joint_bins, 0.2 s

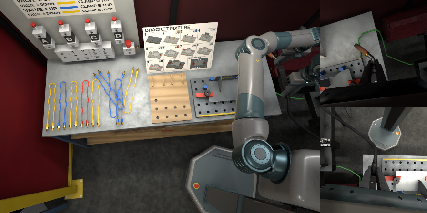R joints 87 21 -94 107 -86 88 -107, 506 -37 176, -15 -3 -99, -22 97 1, 19. L joints 87 10 -97 72 -95 83 77, 705 10 153, 6 5 -100, 24 -97 -4, 14. Torso joints 791. Base. Camera -40 538 1199, 29 6 -96, 25 -97 2

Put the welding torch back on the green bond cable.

128 128 128 128 128 128 128 0 128 129 128 129 128 128 128 0 128 136 125 126
